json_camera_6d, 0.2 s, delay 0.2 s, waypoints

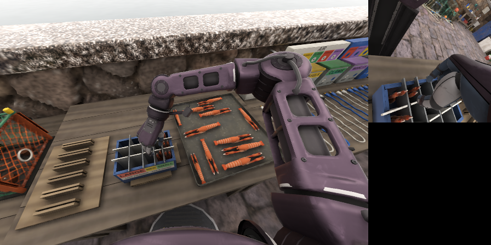R -93 87 410, -2 64 76, -52 65 -56, 18, tips 12 18 104, 13 61 106, 6 37 62, -8 34 55, -18 33 50. Base. Head -1 50. Camera 522, 0 -64 -77
{"arm": {"position": [-0.093, 0.087, 0.410], "rotation": [0.856, 0.406, -0.321, -0.517, 0.649, -0.559], "gripper": 0.018, "thumb": [0.012, 0.018, 0.104], "index": [0.013, 0.061, 0.106], "middle": [0.006, 0.037, 0.062], "ring": [-0.008, 0.034, 0.055], "little": [-0.018, 0.033, 0.050]}, "base": [0.000, 0.000, 0.000], "head": [-0.026, 0.872]}

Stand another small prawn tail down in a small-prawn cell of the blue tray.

{"arm": {"position": [-0.100, 0.071, 0.396], "rotation": [0.856, 0.404, -0.322, -0.516, 0.648, -0.560], "gripper": 0.018, "thumb": [0.012, 0.018, 0.104], "index": [0.013, 0.060, 0.106], "middle": [0.006, 0.037, 0.061], "ring": [-0.008, 0.034, 0.055], "little": [-0.018, 0.033, 0.049]}, "base": [0.000, 0.000, 0.000], "head": [-0.026, 0.872]}
